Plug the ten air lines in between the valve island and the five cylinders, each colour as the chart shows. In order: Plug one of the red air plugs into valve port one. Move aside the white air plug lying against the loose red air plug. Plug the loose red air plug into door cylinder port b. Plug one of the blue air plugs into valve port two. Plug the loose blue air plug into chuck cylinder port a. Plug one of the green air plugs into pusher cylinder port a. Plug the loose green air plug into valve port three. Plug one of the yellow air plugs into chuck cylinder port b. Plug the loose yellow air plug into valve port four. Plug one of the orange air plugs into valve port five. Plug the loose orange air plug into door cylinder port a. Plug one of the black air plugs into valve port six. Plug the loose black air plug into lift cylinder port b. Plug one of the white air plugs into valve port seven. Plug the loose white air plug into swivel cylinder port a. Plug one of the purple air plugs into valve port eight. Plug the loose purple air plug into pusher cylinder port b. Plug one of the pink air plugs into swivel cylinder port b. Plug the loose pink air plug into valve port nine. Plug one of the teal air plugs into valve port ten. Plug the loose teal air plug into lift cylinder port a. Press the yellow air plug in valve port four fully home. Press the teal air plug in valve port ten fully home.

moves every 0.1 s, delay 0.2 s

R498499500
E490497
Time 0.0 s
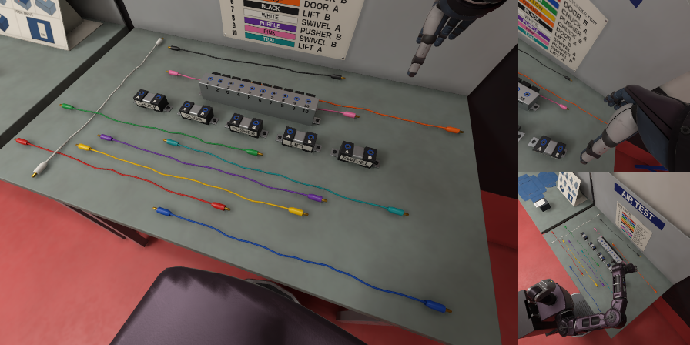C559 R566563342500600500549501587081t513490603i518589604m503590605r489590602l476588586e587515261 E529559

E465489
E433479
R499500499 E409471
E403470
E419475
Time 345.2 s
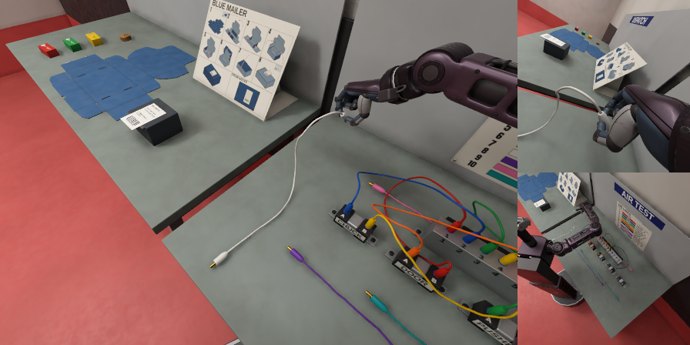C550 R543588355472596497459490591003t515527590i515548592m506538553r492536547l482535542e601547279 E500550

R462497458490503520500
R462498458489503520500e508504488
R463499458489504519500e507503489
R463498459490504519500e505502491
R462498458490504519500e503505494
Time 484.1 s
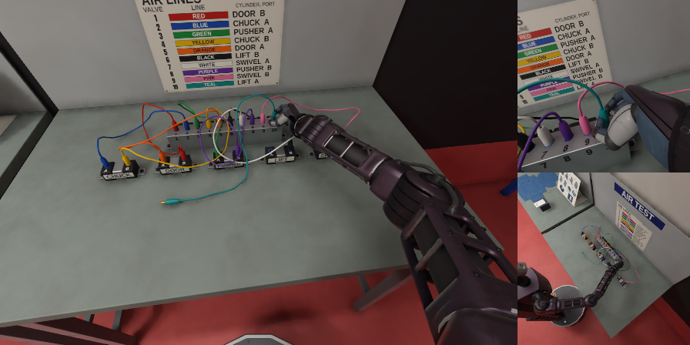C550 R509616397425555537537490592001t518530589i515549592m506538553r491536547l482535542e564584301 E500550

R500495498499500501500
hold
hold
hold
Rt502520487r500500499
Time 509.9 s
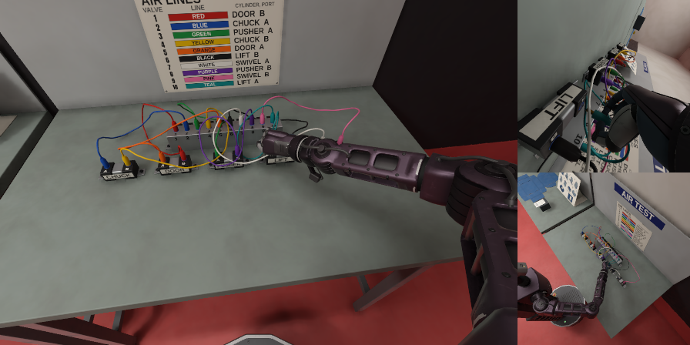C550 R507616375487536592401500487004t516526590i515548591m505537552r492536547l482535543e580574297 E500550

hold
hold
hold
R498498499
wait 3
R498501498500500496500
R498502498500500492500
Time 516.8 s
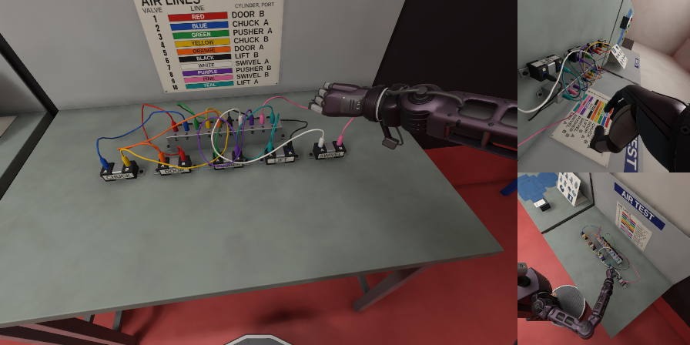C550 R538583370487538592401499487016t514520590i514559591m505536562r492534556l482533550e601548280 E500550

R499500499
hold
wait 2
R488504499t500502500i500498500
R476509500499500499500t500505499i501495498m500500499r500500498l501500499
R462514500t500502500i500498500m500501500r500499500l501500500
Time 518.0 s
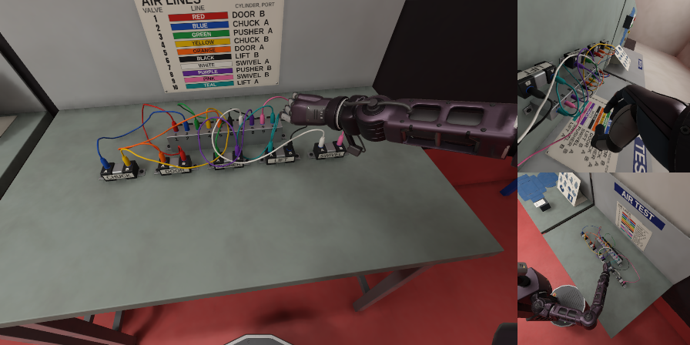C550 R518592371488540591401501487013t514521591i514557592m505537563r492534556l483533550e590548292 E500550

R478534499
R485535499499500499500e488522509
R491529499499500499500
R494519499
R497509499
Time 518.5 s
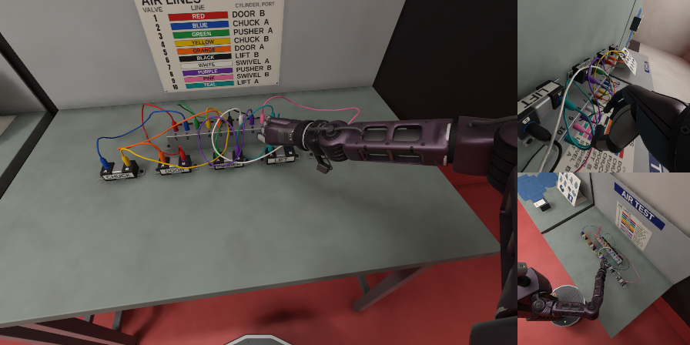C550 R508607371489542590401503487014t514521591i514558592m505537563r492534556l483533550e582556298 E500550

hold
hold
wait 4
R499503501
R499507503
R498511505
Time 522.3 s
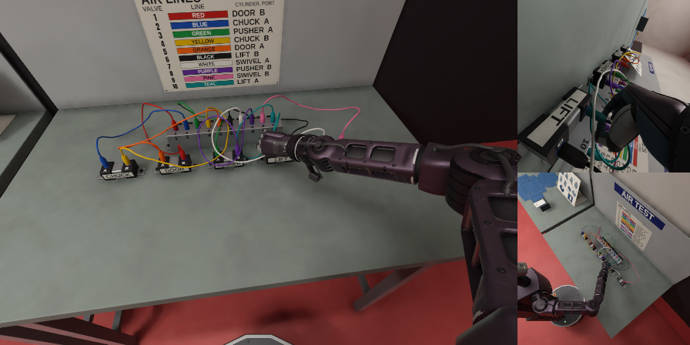C550 R507619375489542590401503487001t514528590i516546591m505537558r492534552l482533546e578569299 E500550

Ri504481486r500500498
Rt504521488i505480485m500500498r500500498l500501498
R499501498t503520488m500501498r500501498
R499503498
R499506498499500501500
R500509498499500503500
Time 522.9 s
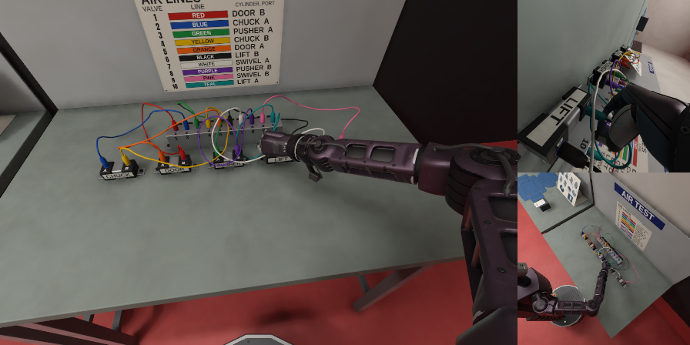C550 R507619376489542590401503487000t514529589i516545591m505537553r492534548l482535543e578570299 E500550

R500510499499500504500m500500499r499501499l500501499
R501511499499500504500
R501510499499500503500
hold
hold
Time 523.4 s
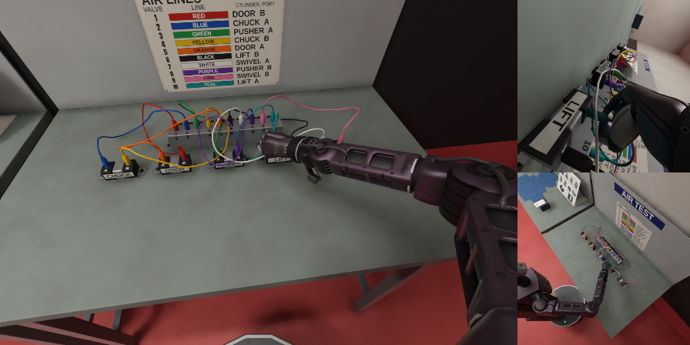C550 R507620376487542590401496487000t512530589i516546591m505538552r491535547l482536543e579576298 E500550

hold
R500506498500499499500
R500503498500499498500
R500500499500499497500
R500498499500500497500
R500498498
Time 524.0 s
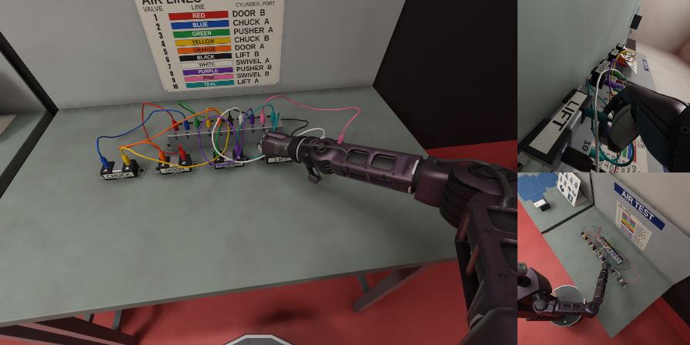C550 R507619376487542590401497487000t513530589i516545591m505538552r491535547l482536543e579574297 E500550

hold
R500499498501500499500
hold
hold
Rt501511494i502489493
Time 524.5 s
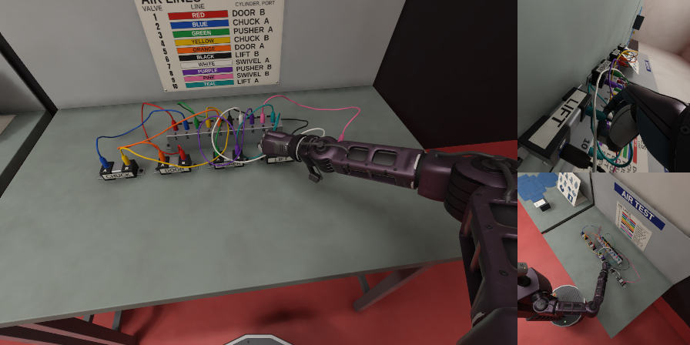C550 R507619375488542590401499487000t515530589i516545591m505538552r491535547l482536543e579572298 E500550

Rt499500500i500499500
Rt500498500i500502500
Rt500496500i499503499
Rt500491500i499511499m500499502r500500501l500500501
Rt499488501i498513498m500499506r500499505l500498504
Rt500495501i499509500m500499507r500500504l500499503
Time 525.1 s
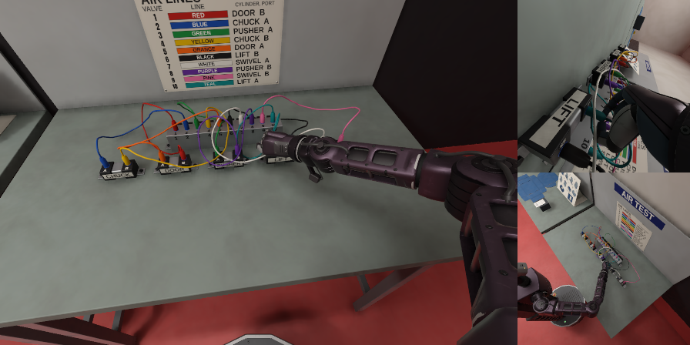C550 R507619375488542590401500487007t514525590i515551592m505537553r491535547l481536543e579572298 E500550

Ri499503500m500499506r500499503l501498504
R499498496i500499501m500500504r500500502l500500502
R500495491
R501491484i500499500m500501502r500500502l500500501
R502487479
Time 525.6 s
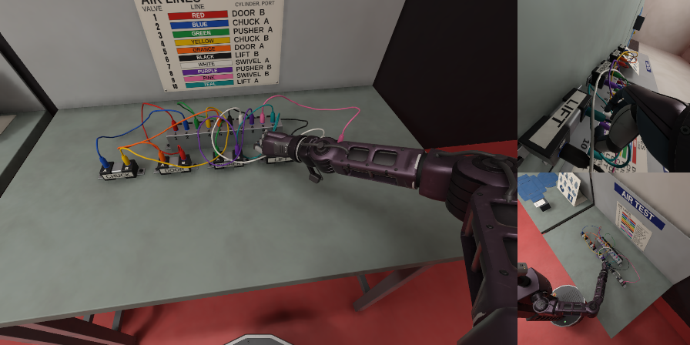C550 R507618374488542590401500487016t514520591i514559592m505536561r491534552l481534547e580571297 E500550

R501484476r500500502
R501480475499502500500l501500501
R498471480499505500500
R495459490499510500500r500500501
R492451498498514500500l500499501e483441508
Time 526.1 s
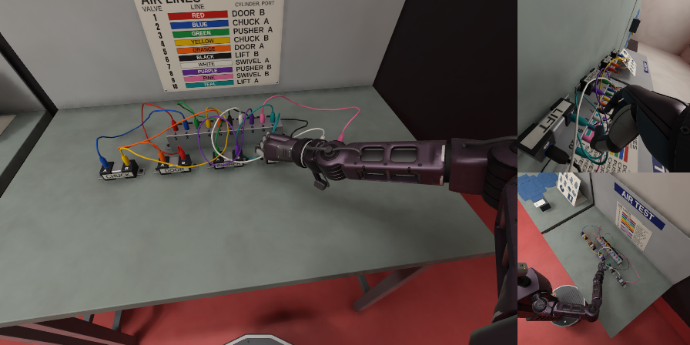C550 R508609364491542590401499490016t514520591i514559592m505537562r491534555l482534549e585558296 E500550

R491448502498516500500
R492450502498516500500
R494458501499513500500
R496471500499509500500
R497486500
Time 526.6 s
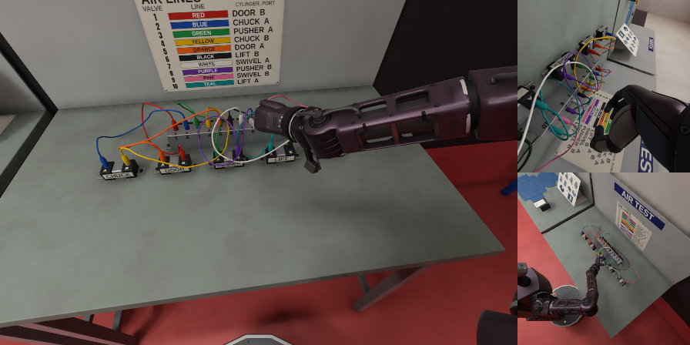C550 R506588364510545589401499512016t514520591i514559592m505537562r491534555l482533550e578536298 E500550

hold
hold
hold
hold
B500507498
B501518495
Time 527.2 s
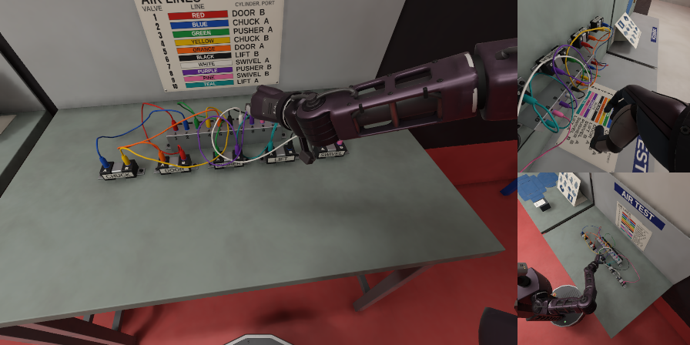C550 R505583364515545588402499518016t514520591i514559592m505537562r491534555l482533550e575529298 E500550

B502532491
B502544487
B502553484
B503560482
B504563482
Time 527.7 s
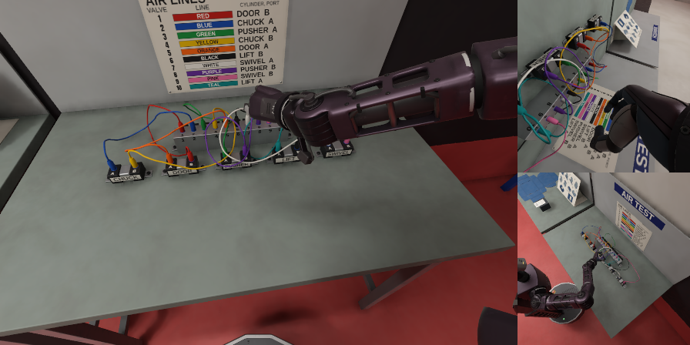C550 R504583364515545588402499517016t514520591i514559592m505537562r491534555l482533550e571529297 E500550

B504565482
B503563482
B503557483
B503549485
B502539488
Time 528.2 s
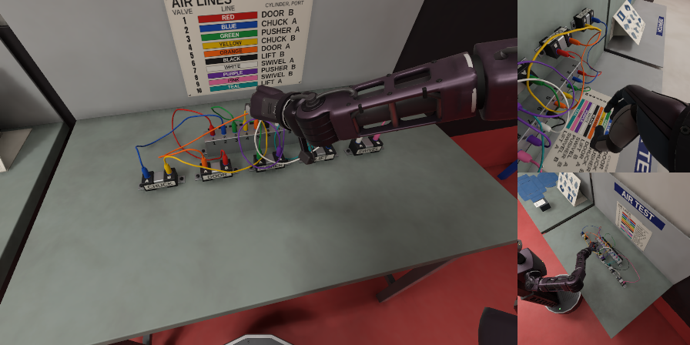C550 R506583364515545588402499517016t514520591i514559592m505537562r491534555l482533550e573529297 E500550

B501527492
B501514496
hold
hold
hold
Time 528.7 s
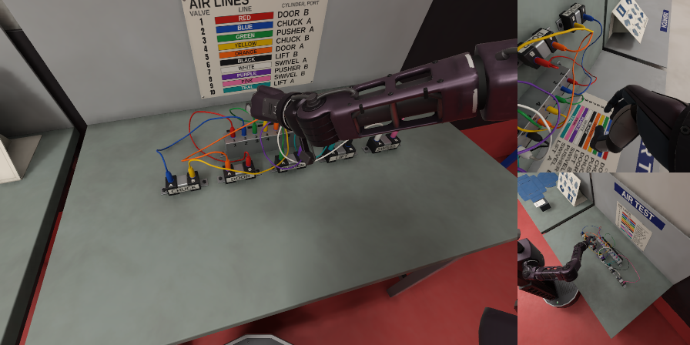C550 R506583364515545588402499518016t514520591i514559592m505537562r491534555l482533550e576529298 E500550

hold
hold
R495499502500505500500
R494499506499510500500
R490499511498516500500
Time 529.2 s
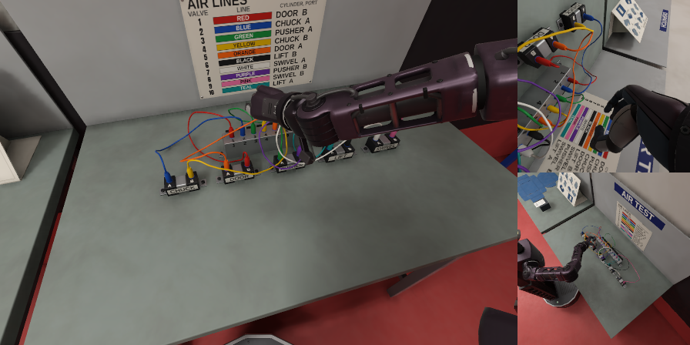C550 R505583364515545588402499517016t514520591i514559592m505537562r491534555l482533550e575529298 E500550

R487499514498519500500
R486499514498521500500e459493515
R487499514498521500500e457494513
R487498515498521500500e459501512
R487500515498521500500e464513511
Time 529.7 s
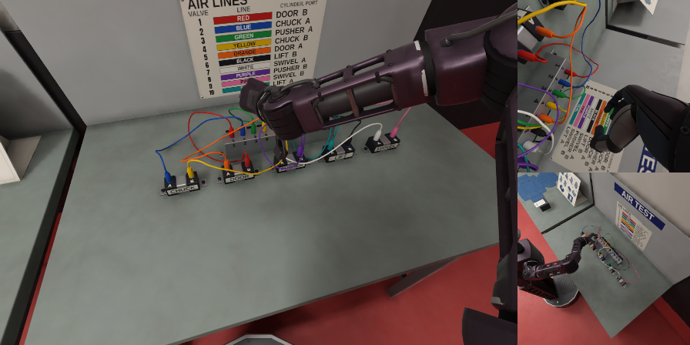C550 R501584370540548578411499546016t514520591i514559592m505537562r491534555l482533550e557527304 E500550

R487500515498521500500e464517510
R488502515498521500500e460515507
R489504515498521500500
R489507515498520500500e460522504
R494518513499516500500e470535506
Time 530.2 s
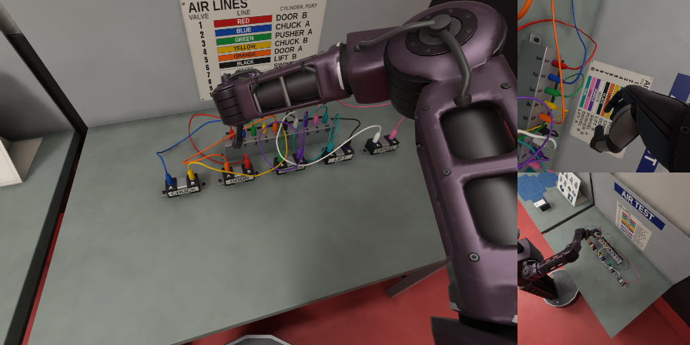C550 R497585377564552557433502574016t514520591i514559592m505537562r491534555l482533550e538534308 E500550

R499528511499512500500e483543505
R503529507500506500500e495539504
R503520503e501525502
R502510500e504514501
Re503505500
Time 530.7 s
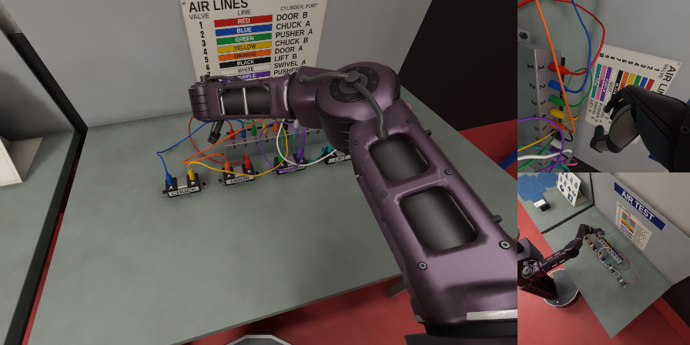C550 R496596382575553540450504587016t514520591i514559592m505537562r491534555l482533550e530551310 E500550

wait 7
R500500499
hold
hold
R500499499
hold
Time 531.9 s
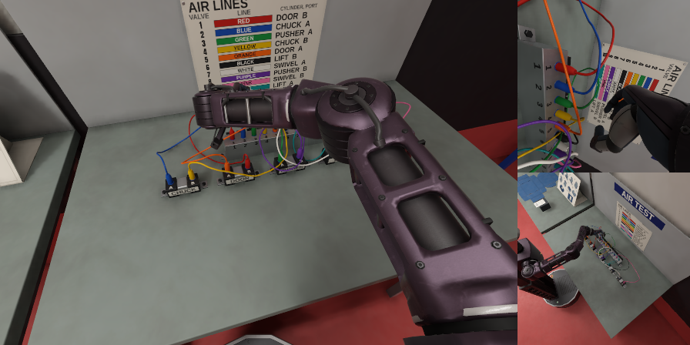C550 R497598383574553541450504587016t514520591i514559592m505537562r491534555l482533550e530552311 E500550

hold
Rt499495500i499505500
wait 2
Ri500501500
R501502500
R502505501
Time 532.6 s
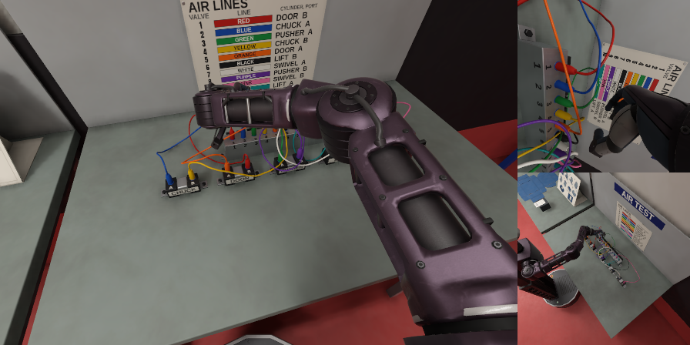C550 R497598383574553541450504587023t513515591i513564592m505537562r491534555l482533550e530552311 E500550

R505510502
R507514503
R508516503
R508517504
R508517504
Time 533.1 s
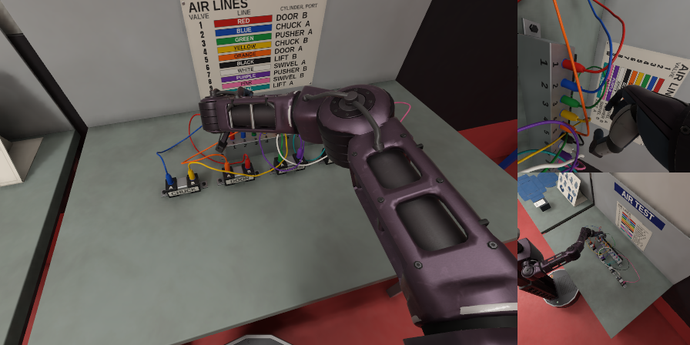C550 R499603384575553541450504587023t513515591i513564592m505537562r491534555l482533550e531555311 E500550

R509517504
R508514503t501505500i501495500
R506510502
R504508501i501495500
R504508501t500502500i500498500
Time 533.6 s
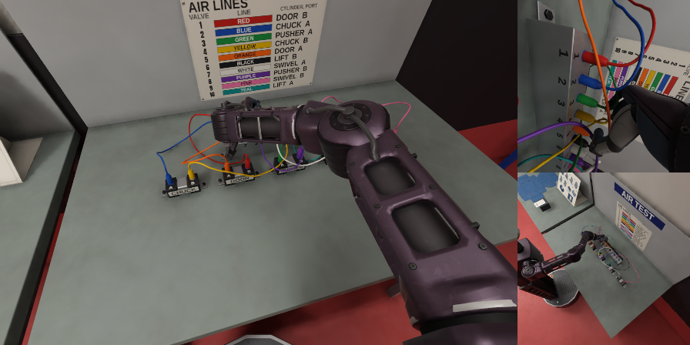C550 R503611386575553541450504587018t514518591i514560592m505537562r491534555l482533550e533560311 E500550

R503507501t500499500
R503506501t500502499i501495498m500500499r500500499
R501504500t500501500i500499500m500499500r500499500
R501502500t500504499i500496499m500500499r500500499
Rt500500501i499502501m500500501r500500501
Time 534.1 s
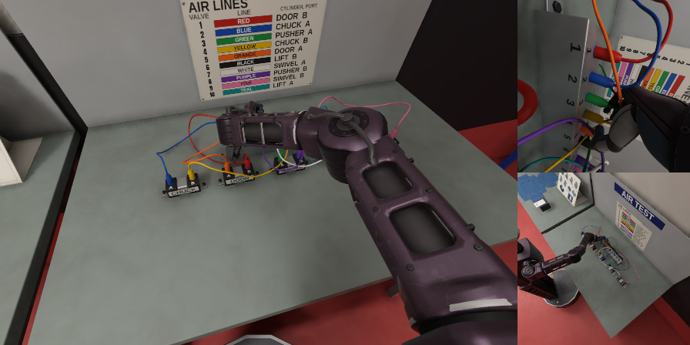C550 R505614387574553541450504587013t514521590i515556591m505537562r491534555l482533550e533563311 E500550

Rt500499500i499503501
hold
hold
hold
hold
R499500499
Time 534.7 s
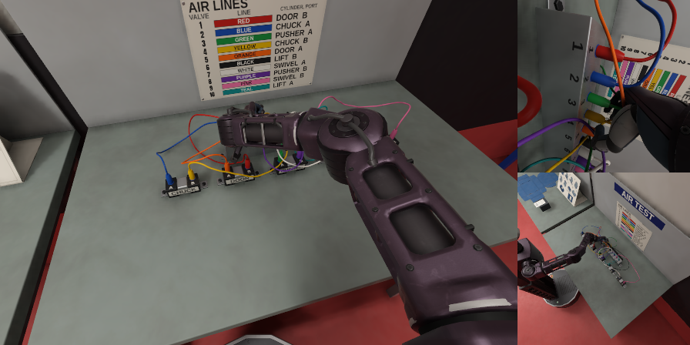C550 R505614387574553541450503587015t514521590i514559592m505537563r491534556l482533550e533563311 E500550

Rt501505500i501495499
hold
Ri501495500
R500500499i500495500
Rt499496500i500495500
Ri500495500
Ri501495500
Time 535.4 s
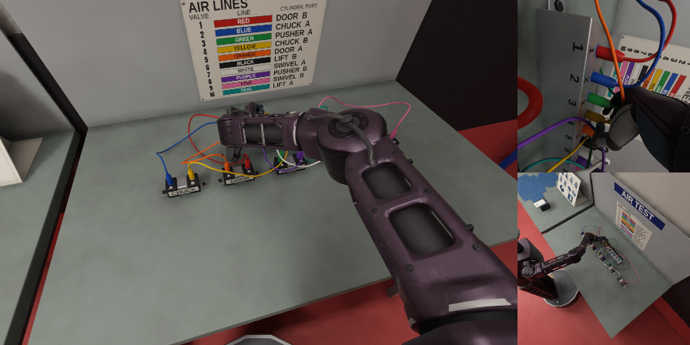C550 R505615387574553541450503587007t515524590i515551592m505537563r491534556l482533550e533563311 E500550

Rt500499500i501495500
Ri501495500
Ri500499500
Rt501506498i501494496m500500499r500500499
Rt502515495i503487491m500500497r500500497l501500498
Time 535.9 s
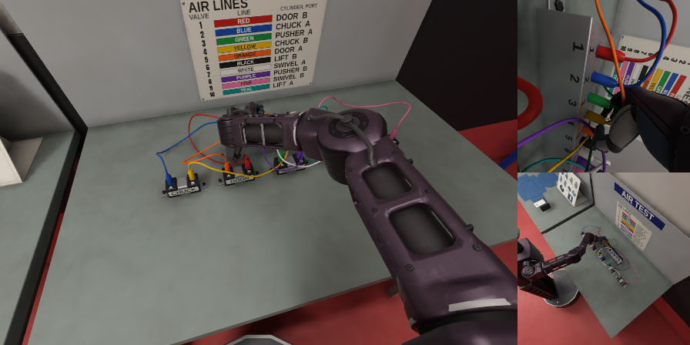C550 R505615387574553541450504587008t514521590i516546592m505537563r491534556l482533550e533563310 E500550

Rt503521490i504482486
Rt502517492i504484489m500500497
Rt502517491m500500497r500500498l501500498
Rt502518491i504482488r500500498
R501500499t503519489i505481486m500500497r500500498l500500498
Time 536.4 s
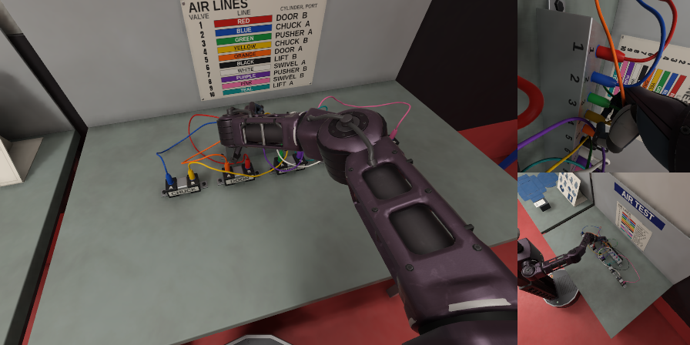C550 R505615387574553541450504587003t514526591i516545592m506537559r492534553l483533548e533563311 E500550

Rt503521487i505479483r500500498l500500498
R501500499t504524485i506477481m500500497r500500498
Rr500500498l500501498
Rt504524484i506477480m500500498r500501498
Ri506477479m500501498
R501501499
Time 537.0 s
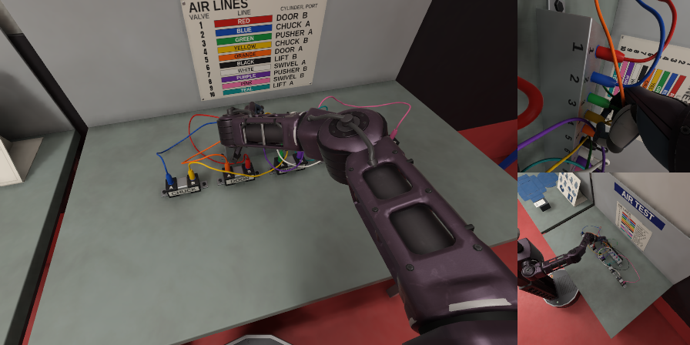C550 R505614387574553541450503587003t514526591i516545593m506537554r492534549l482534544e533563311 E500550

R501503499501500500500
R501506499502500501500t504525483r500501499l500501499
R501509499502500501500
R501510498502500502500
R501511498503500502500
hold
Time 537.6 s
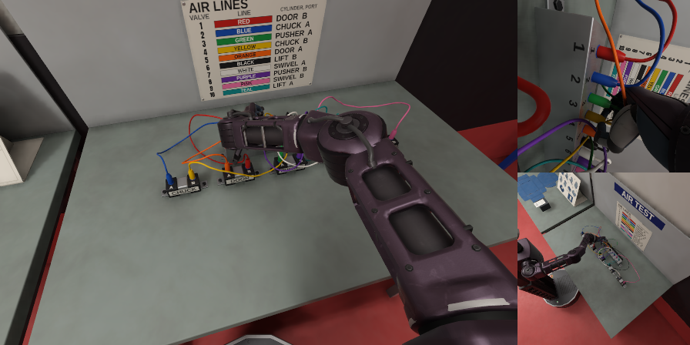C550 R505615388574553543450500587002t513527591i515545593m506538553r492535548l482535543e533564311 E500550

Rt505524484i506476479r500501499
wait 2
R501507499
R500504499498500499500
R500500499497500498500e499495500
R500497499497500498500e499492500
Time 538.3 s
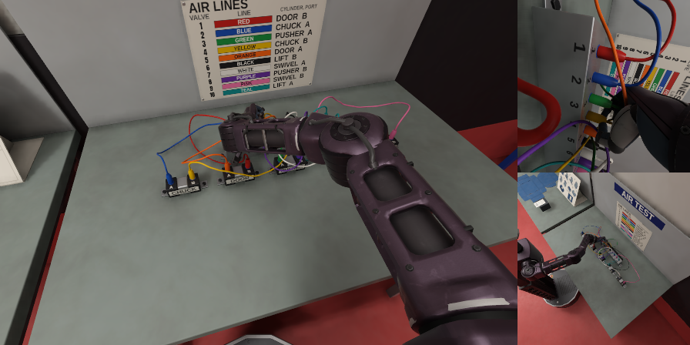C550 R505615388573553544450497587001t511527590i516545592m506538553r492536547l482535543e534564311 E500550

hold
R500498498
hold
hold
Rt505523486i506478481
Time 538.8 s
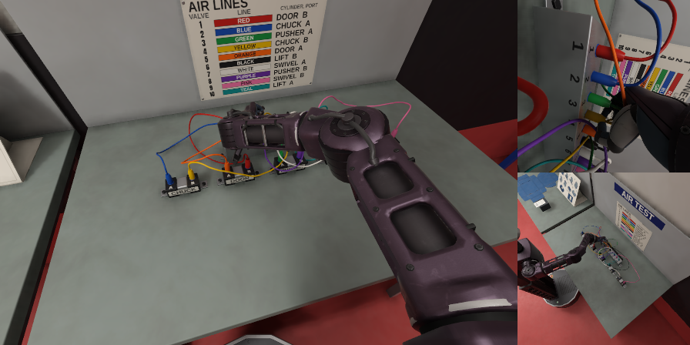C550 R505614387574553542450500587001t513527591i516545592m506538553r492536547l482535543e534562310 E500550

Rt503516492i503486489m500500502r500499501l500500501
Rt501500499i500505497m500500505r500498505l501499505
Rt499487500i498520499m500498507l500499504
Rt499485501i497522499m500499507l500499505
Rt499486501i497520500r500500502
Rt500494499i499507499l501499502
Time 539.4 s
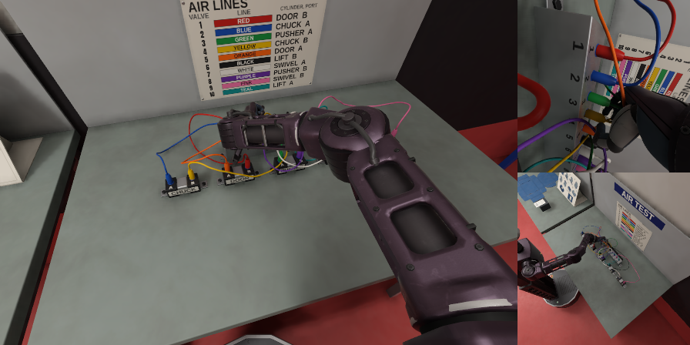C550 R505614387574553542450500587013t513521591i515557591m506536559r492534551l482534547e534562311 E500550

Ri500500501r500500502l500500501
R499499499i500497500l500500501
R497494498r500500502
R494489496i500499500
R491482494
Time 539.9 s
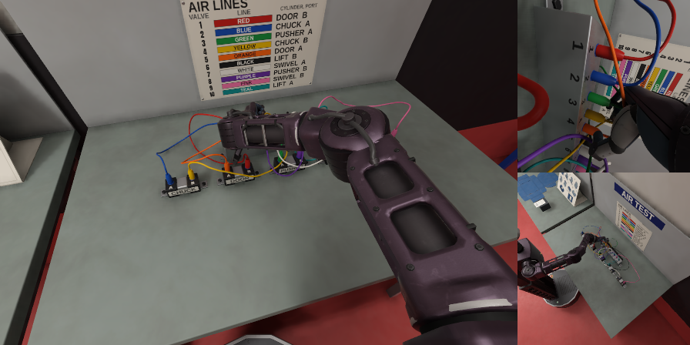C550 R505614387574553542450500587027t513512590i513567591m506537562r492534554l482533550e534562311 E500550

R489479493
R487477493
R487477493
R487474492
R488472490
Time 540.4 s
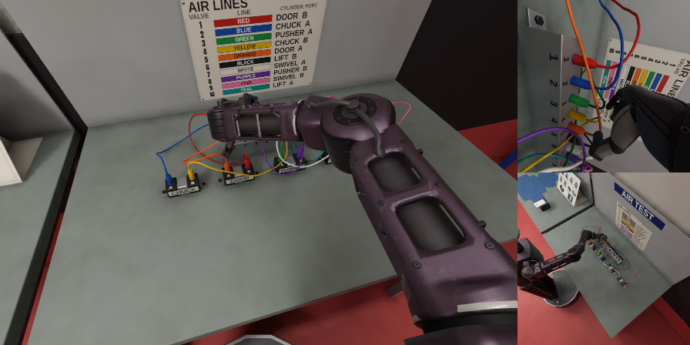C550 R500604384574553542450500587027t513512590i513566591m506537562r492534555l482533550e533556311 E500550

R489468487e497475499
R491467485e498467497
R493472487e496468496
R495481490e497480497
R497490495e499490498
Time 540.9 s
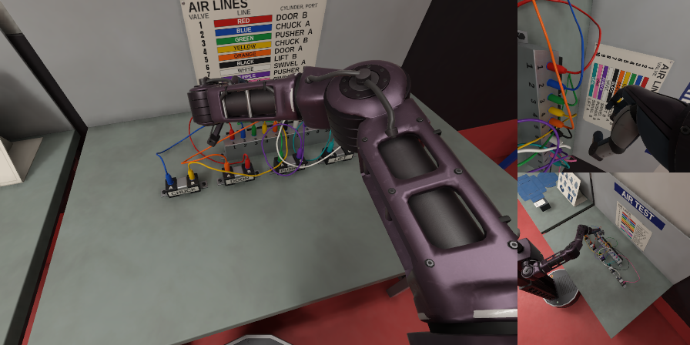C550 R495590379574553542450500587027t513512590i513566591m506537562r492534555l482533550e531544310 E500550

hold
hold
hold
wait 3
R512497495500500502500e511488499
R525494491501500504500e525480498
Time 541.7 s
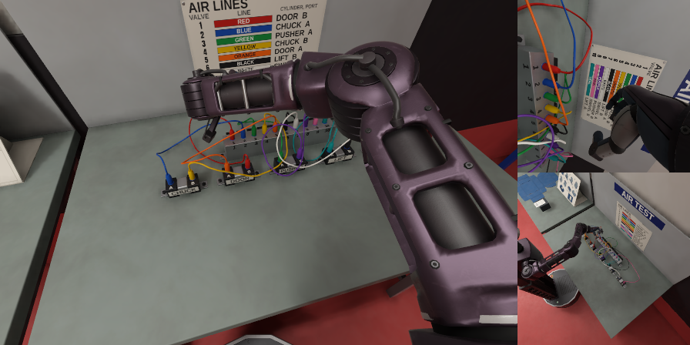C550 R495587378574553542450500587027t513512590i513566591m506537562r492534555l482533550e531541310 E500550

R541491487501501505500e542478496
R548490486501502507500e551483494
R552491485501502508500e552477488
R554493484501502508500e553479484
R554494483501502508500e554485481
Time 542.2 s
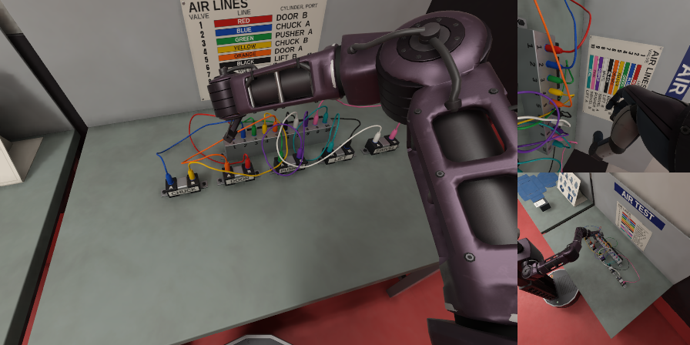C550 R508585374570557542451496587027t513512590i513566591m506537562r492534555l482533550e545534308 E500550

R553496484501502508500
R553498484501502507500
R553499484501502507500
R552500484501502507500
R552500484501502508500
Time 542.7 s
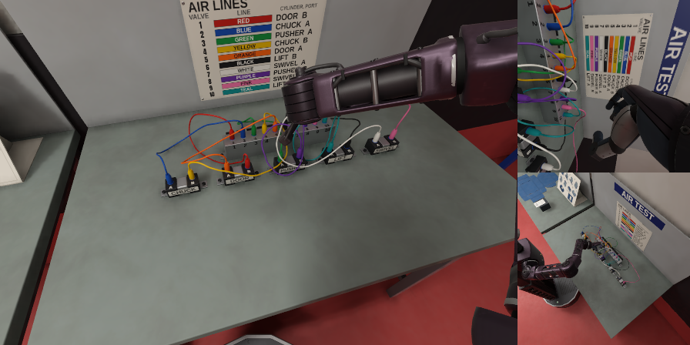C550 R537582366562566542455486588027t513512590i513566591m506537562r492534555l482533550e578529296 E500550

R552500484501502508500
R552500484502502508500
R553500484502502508500e544524453
R551500485501502507500
R541500488501501505500
